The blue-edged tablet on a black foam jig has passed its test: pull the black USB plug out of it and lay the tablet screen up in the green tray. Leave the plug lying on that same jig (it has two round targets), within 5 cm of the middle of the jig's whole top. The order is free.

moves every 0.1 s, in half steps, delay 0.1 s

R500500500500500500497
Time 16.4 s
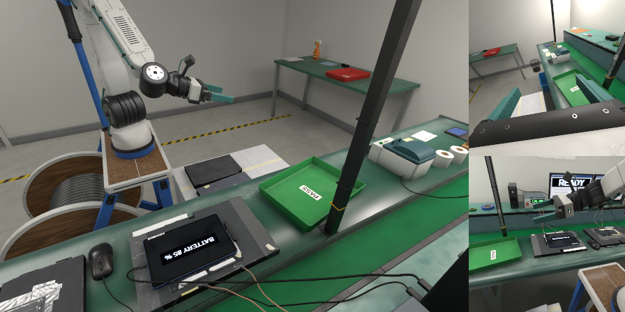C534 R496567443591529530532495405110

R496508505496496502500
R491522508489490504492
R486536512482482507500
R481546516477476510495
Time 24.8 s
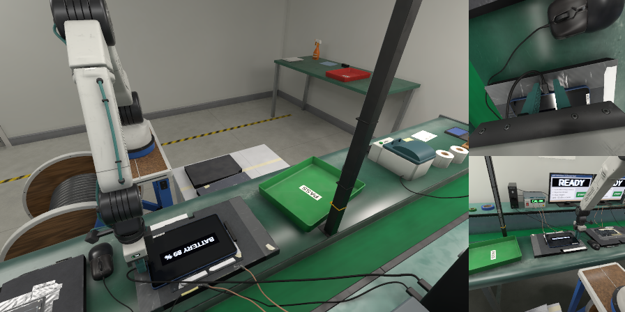C534 R438652343497600498455500589026

R500500500500500500474
hold
hold
hold
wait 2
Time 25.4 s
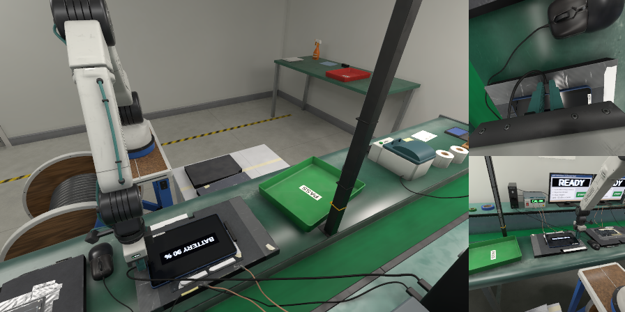C534 R438652343497600498455500589011

R492500497499500502500
R480498490497500508500
R469498484494500511500
R468500483494502511500
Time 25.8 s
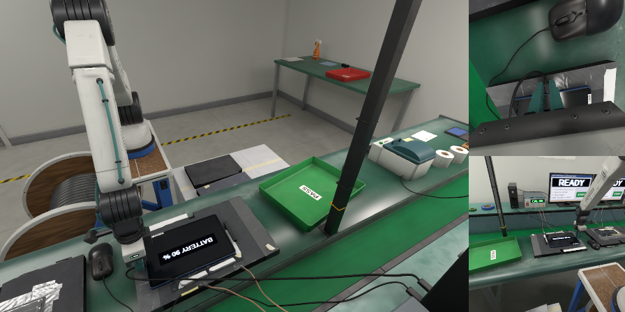C534 R435652342493600497455500589011

R471502485496502509500
R477506490497500508500
R485512496
R491518498
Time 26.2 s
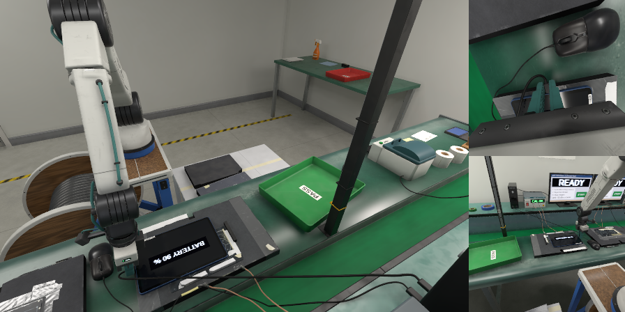C534 R431652339489599494455500589011

R493522500
R493524500
R490526500
R487522498
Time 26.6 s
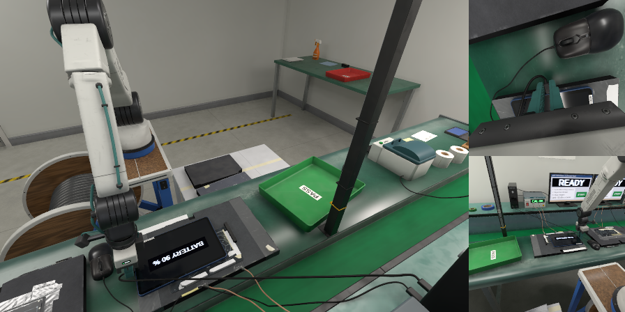C534 R430654339489599494455501589011

R485520496
R482518497
R481518498
R481516498
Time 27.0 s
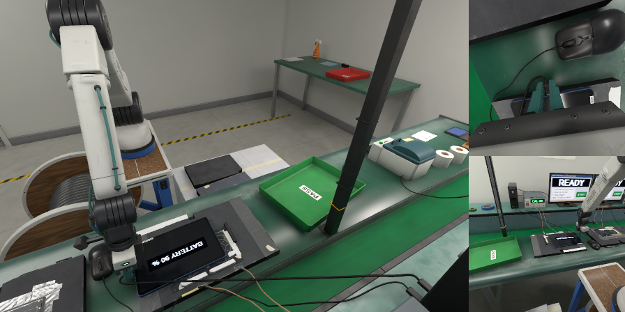C534 R429655338490599493454501589011

R481514498
R480510497
R480498500
R480484500
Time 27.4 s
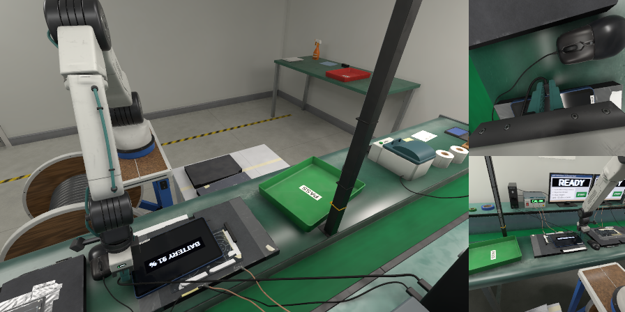C534 R428655337489599493454501589011

R484480501
R489488502
hold
hold
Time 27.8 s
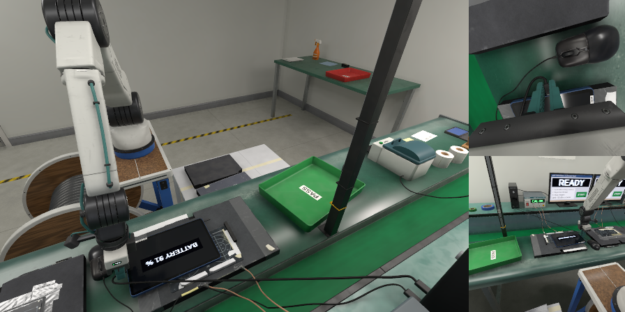C534 R426651337488599493454501589011

R493500502
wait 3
R502502507
R512504511
R515504514
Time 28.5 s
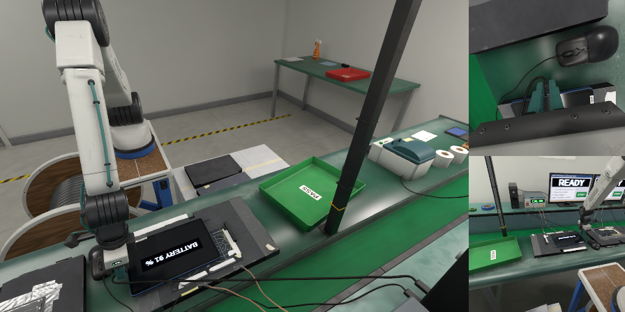C534 R427651337488599493454501589011

R515504514
R508508509
R500514503
R497516500500502500500
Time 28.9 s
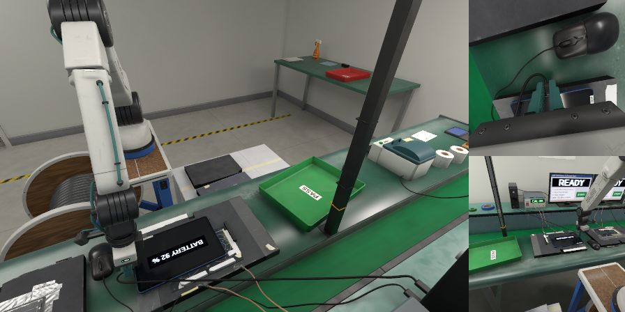C534 R430653339488599494455500589011

R496518499
R496520499
R494524498
R491522498
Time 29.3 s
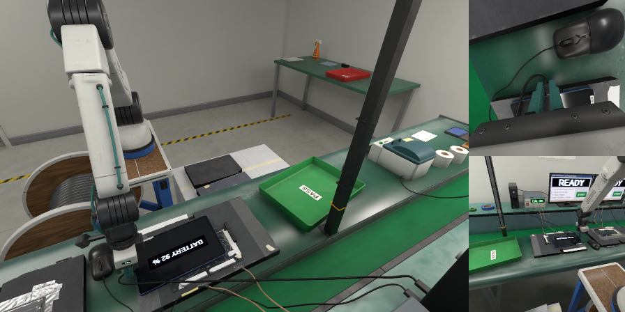C534 R430655339489599494455501589011

R488520496
R484518495
R484518495
R484518498
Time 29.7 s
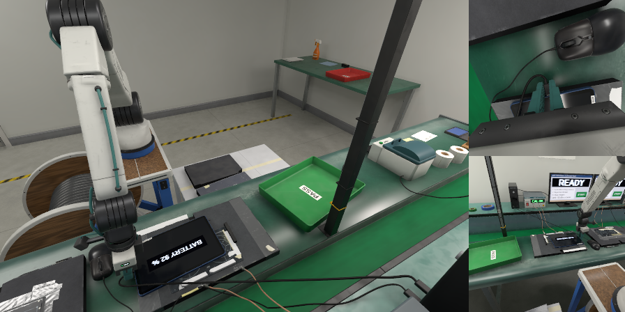C534 R429656338489599493455501589011

R482516497
R480510497
R481502498
R484488501
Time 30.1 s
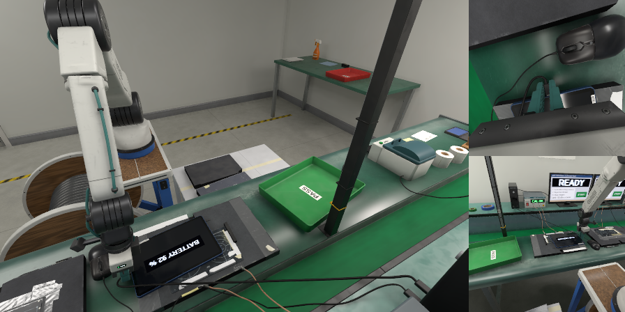C534 R427655337489599493455501589011

R487474500
R489480502
R492492501
hold
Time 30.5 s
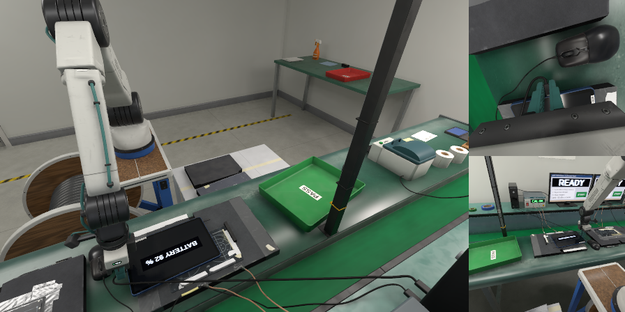C534 R426651337488599493455501589011

hold
hold
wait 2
R502502507
R512502511
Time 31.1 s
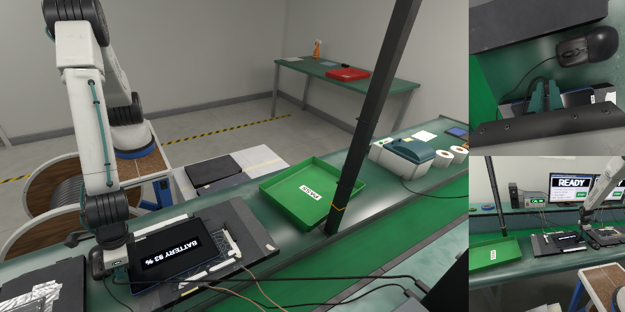C534 R426651337488599493455501589011

R515504514
R515504514
R510508507
R502512501
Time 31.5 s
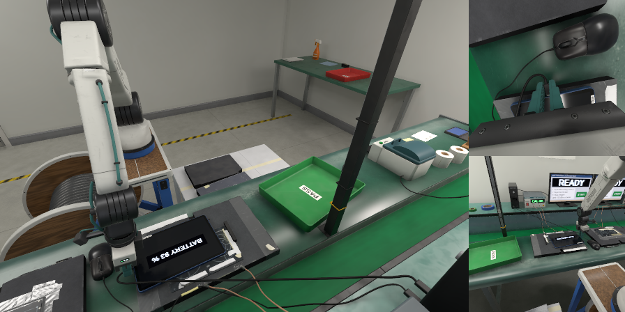C534 R430653339488599493455501589011

R497516500
R497516500
R494518501
R494520501
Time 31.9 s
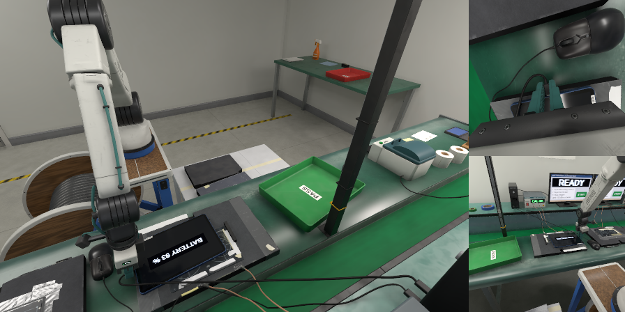C534 R430655339488599493455501589011

R493522500
R491522498
R487522498
R485520496
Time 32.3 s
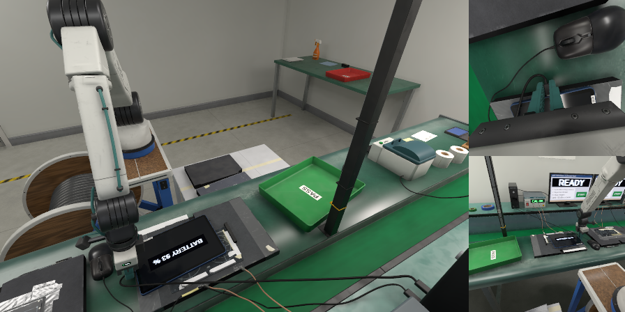C534 R430656339489599494455501589011

R484518495
R482518497
R481518496
R484516498
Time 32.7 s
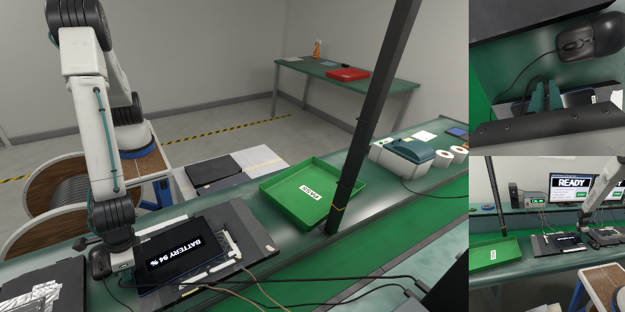C534 R428656338489599493455501589011

R483508500
R481498498
R486484499
R487474500
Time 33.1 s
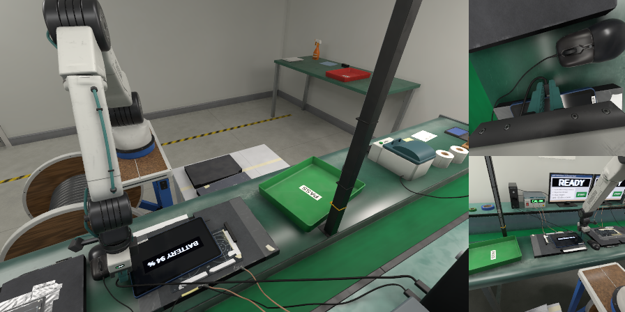C534 R427654337488599493454501589011

R489482502
R492492501
hold
R493500502
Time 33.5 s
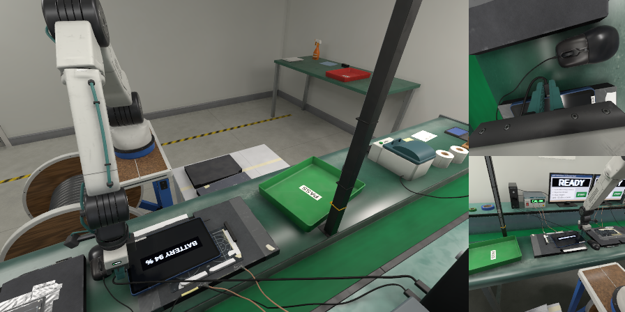C534 R426651337488599493455501589011

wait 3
R498502506
R504502508
R508502509
R511504508
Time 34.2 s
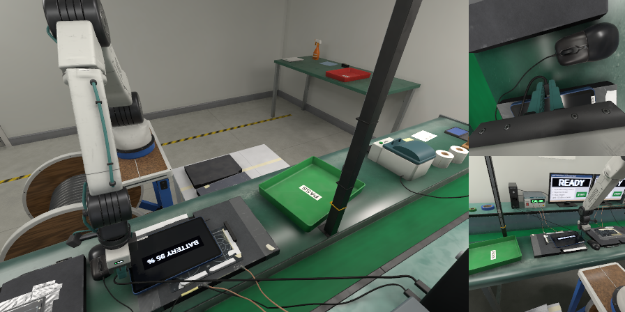C534 R428652338488599493455501589011

R507508508
R502512504
R499514502
R497512500
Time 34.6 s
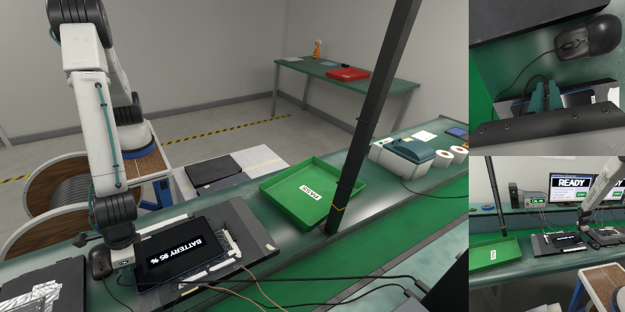C534 R429654338488599493455501589011

R496510502
R496512502
hold
hold
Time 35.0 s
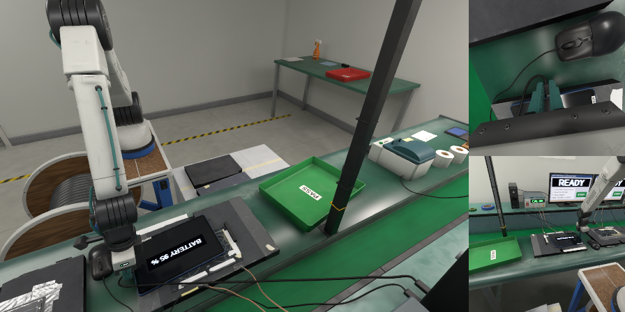C534 R429655338488599493455501589011

R496506502
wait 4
R496510502
R496514502
R496516502
R496518502
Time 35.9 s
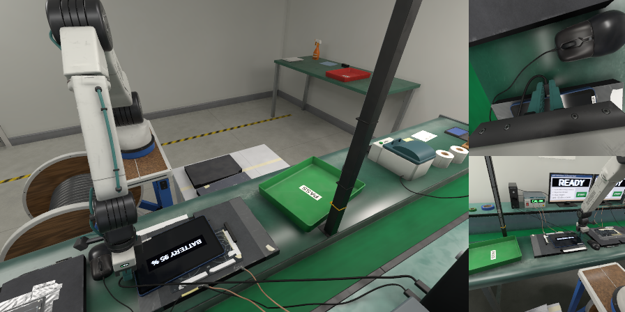C534 R429656338488599493455501589011

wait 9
R494518501
hold
R492516501
hold
R490516500
hold
hold
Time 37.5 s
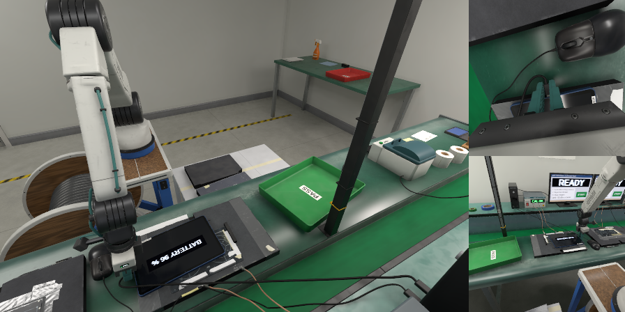C534 R429656338489599493455501589011

R488516499
hold
R488516499
R488516499
R486516499
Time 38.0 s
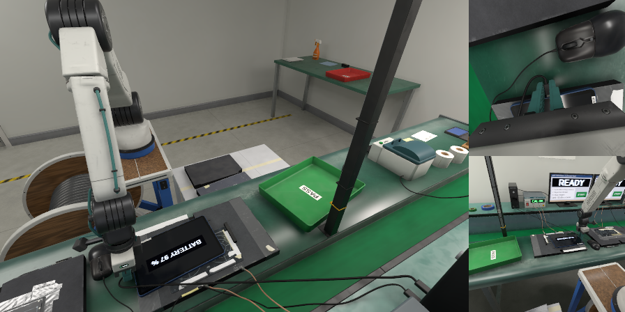C534 R429656338489599493455501589011

hold
hold
hold
R489516502
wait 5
R489518502
R489520502
hold
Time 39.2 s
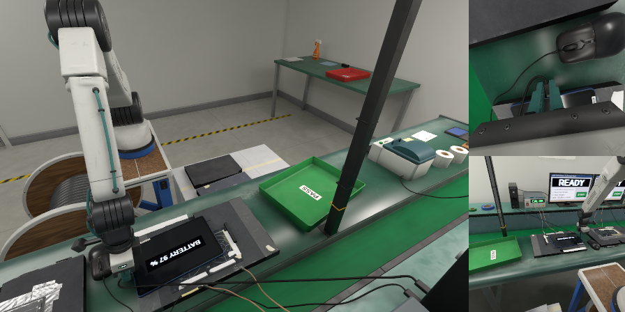C534 R428656337489599493455501589011

R489522502
hold
R489520502
R487520500
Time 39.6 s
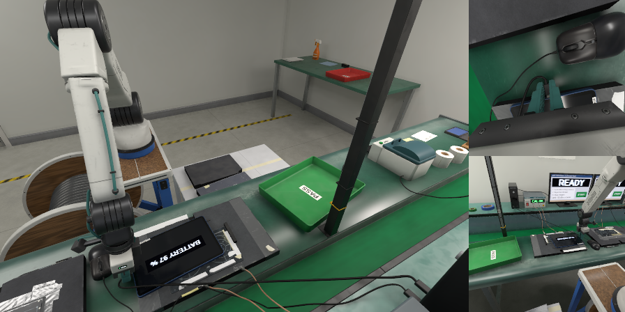C534 R428657337489599493455501589011

hold
R487518500
R487518500
R487518500
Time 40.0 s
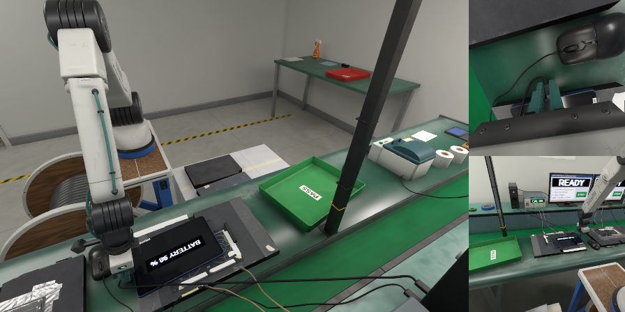C534 R428657337490599493455501589011

hold
R487516500
hold
R490512503
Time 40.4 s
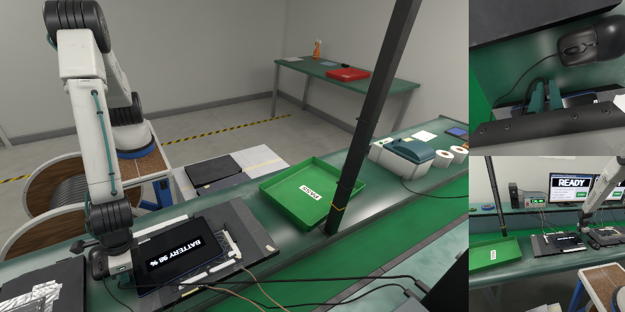C534 R427658337489599493455501589011

hold
hold
hold
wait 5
R489496502
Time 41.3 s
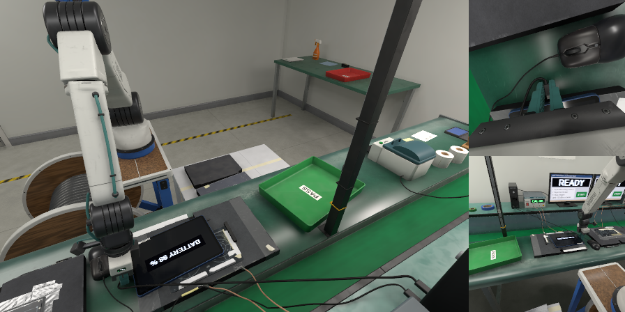C534 R427658337489599492455502589011

R486484502
R489468502
R493458500
R506458495
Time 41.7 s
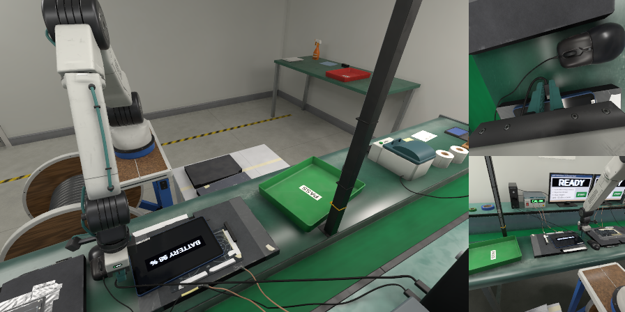C534 R426652336489599493455501589011

R527464491
R556480482503502500500
R582494474
R596502472501500498500
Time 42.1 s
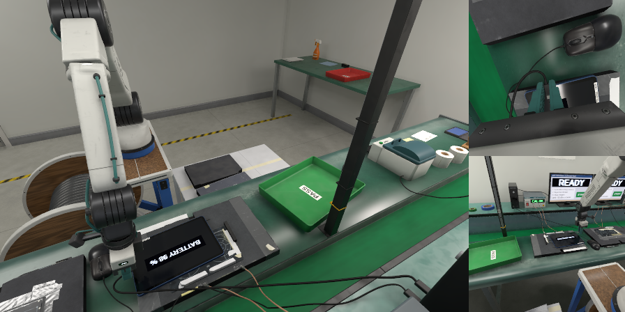C534 R438646332488599494456500590011

R596502472
R588504474501500496500
R575510477
R545518487
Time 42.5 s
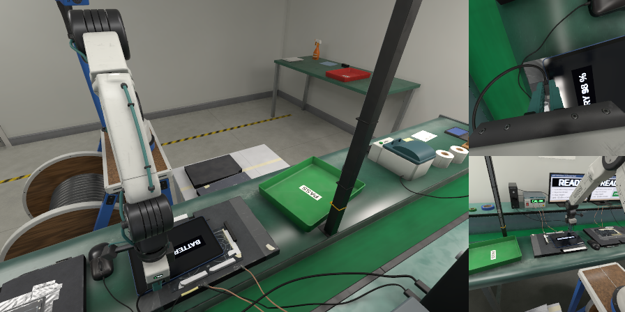C534 R457648326490599495456500590011

R516524499
R496518512
R488510523
R483504530
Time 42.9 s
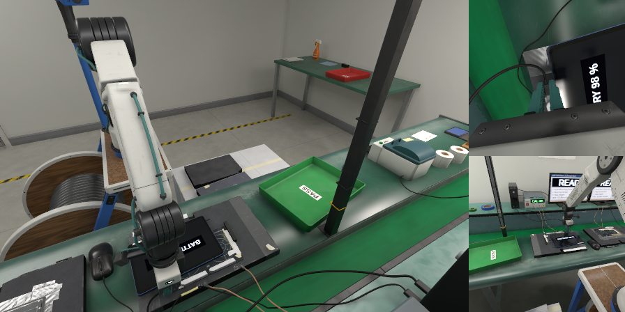C534 R458652328490599495456501590011

R482502534
R484500531
R489500522
R493500512
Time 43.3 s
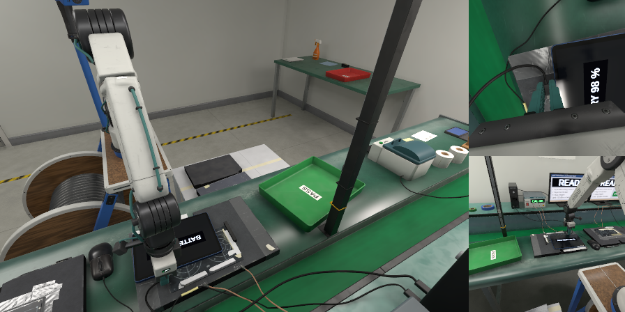C534 R455652334490599495456501590011

R498500506
hold
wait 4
R512500501501502498500
R526500505501506498500
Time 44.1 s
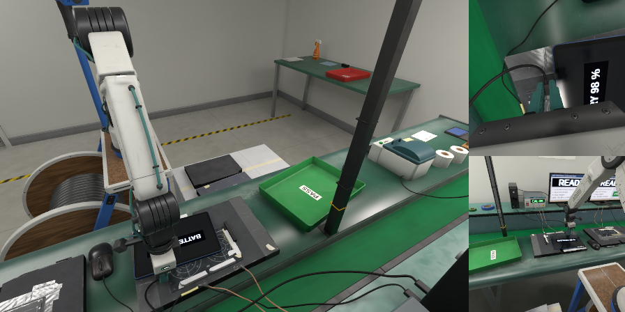C534 R455652335490599495456500590011

R540500513500514500500
R546500522500522500500
R533500525500520500500
R520500530501514498500
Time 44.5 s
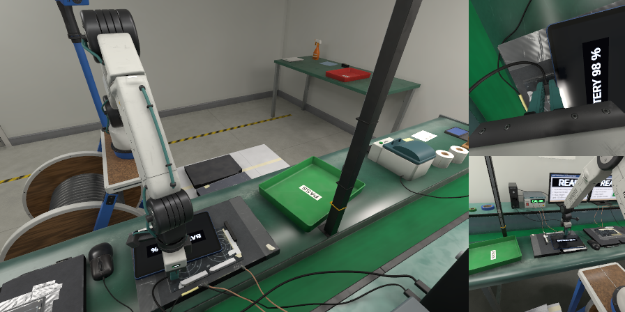C534 R463652338489599496468500595011

R503500532
R489500534
R483502535
R483502535
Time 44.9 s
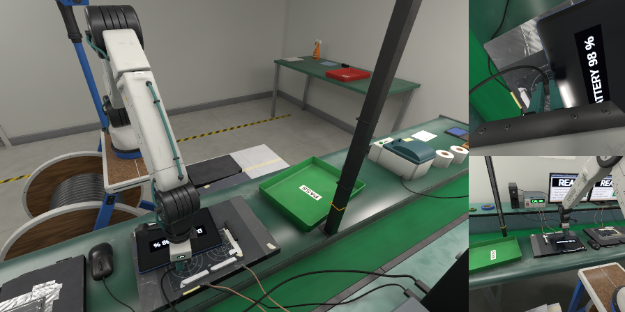C534 R464652344490599496471501596011

R484502531
R488502523
R492502514
hold
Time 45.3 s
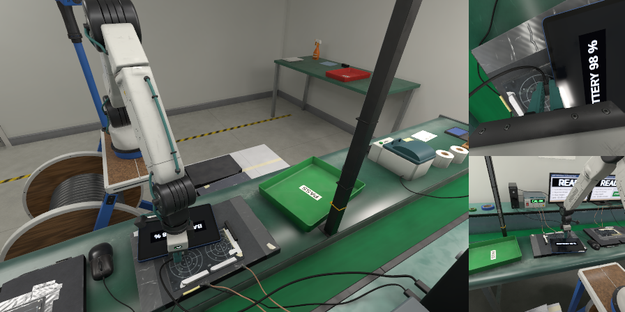C534 R461652350490599496472501596011

R496502505
hold
hold
hold
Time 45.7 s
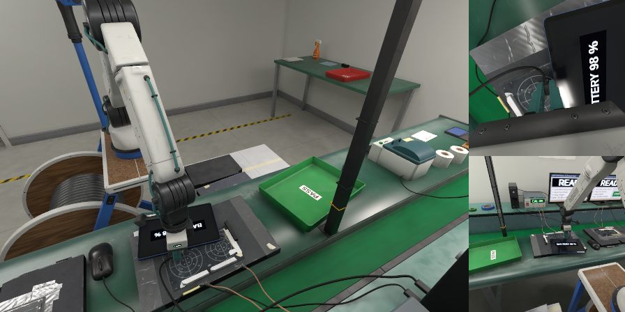C534 R461652350490599497472501596011

hold
hold
hold
hold
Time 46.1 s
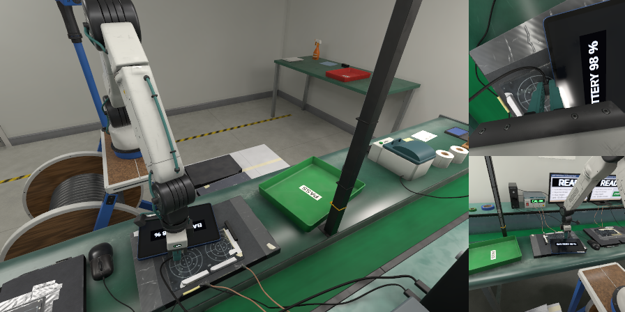C534 R461652350490599497472500596011

hold
R480492483500496500500
R462484461500490500500
R444488448500480500500
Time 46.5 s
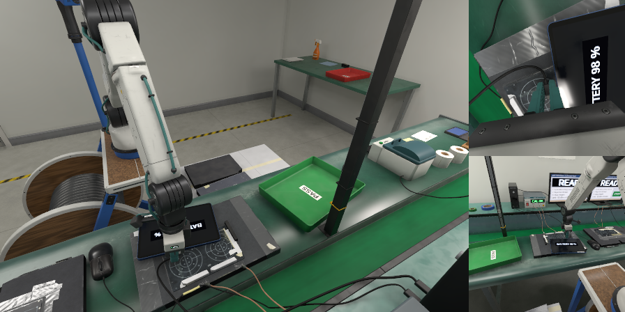C534 R458651347490599496469500595011

R437498447500476500500
R452510461500482500500
R476518479499490502513
R490514493
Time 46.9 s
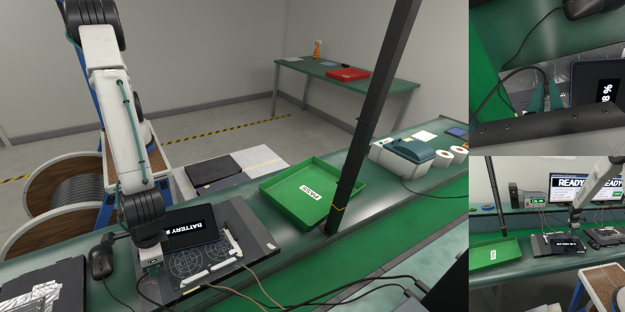C534 R447651338491600496456500590011

hold
hold
hold
hold
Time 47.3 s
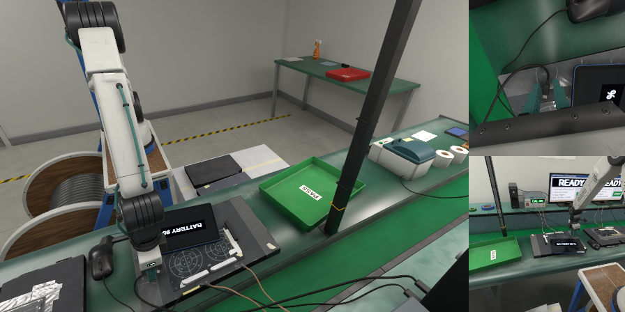C534 R446652337490599495456500590024

hold
hold
hold
hold
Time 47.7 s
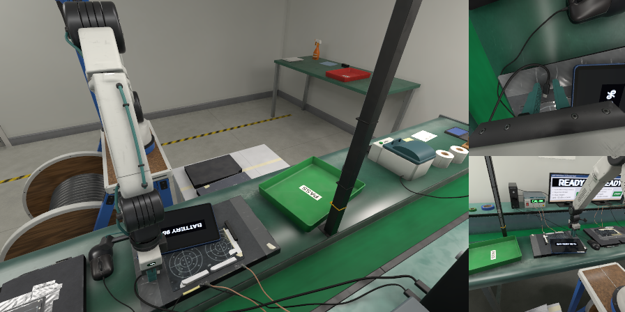C534 R446652337490599495456500590024

hold
R500486500500500500505
R500470500500500500514
R500450500
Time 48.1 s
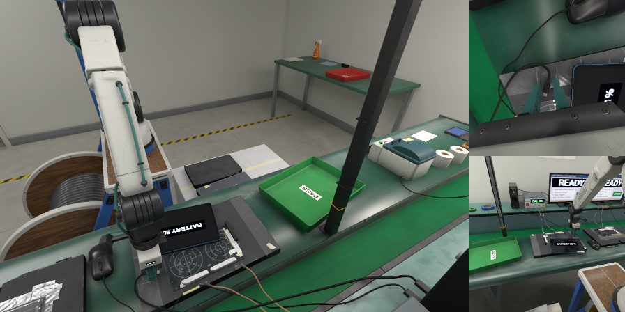C534 R446649337490599495456500590030

R502440507500502503517
R509446532500510510500
R515464556500516517508
R516478572496522522500
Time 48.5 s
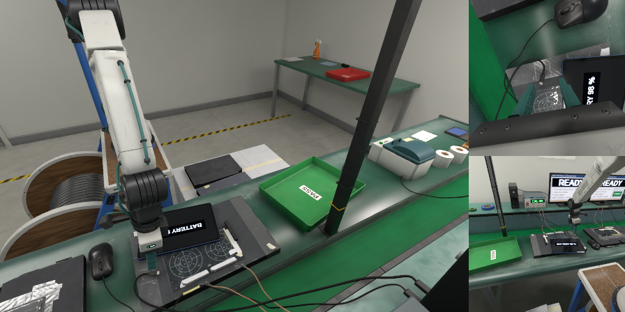C534 R448638344483598496462498592055

R512486577492524527507
R508490572487524528500
R505492566483522525507
R501492561482520524500
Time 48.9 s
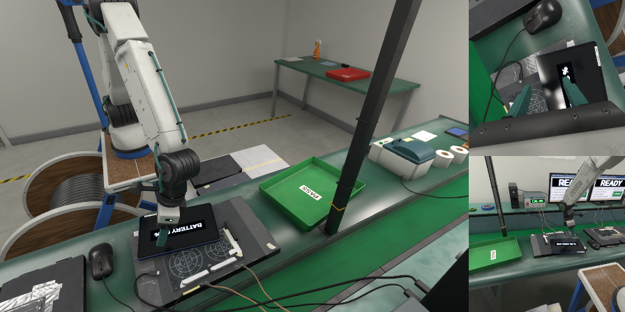C534 R450636358465593492478500597069

R499492557479518524507
R499492552475516523500
R498494546472514521506
R496494542471514518500
